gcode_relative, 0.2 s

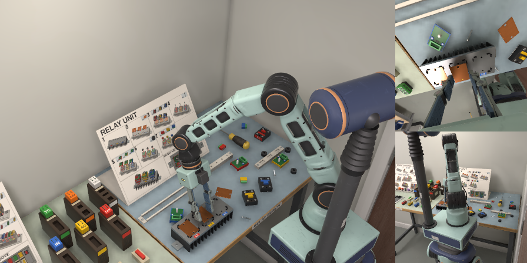R 315 258 91, -33 -4 -94, 11 -99 0, 44. Base. Camera -496 985 1382, 58 -49 -65, -62 -78 4

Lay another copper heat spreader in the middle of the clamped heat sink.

G91 G1 X-0.3 Y0.0 Z-6.2 A0.0 B0.0 C0.0 S40.2
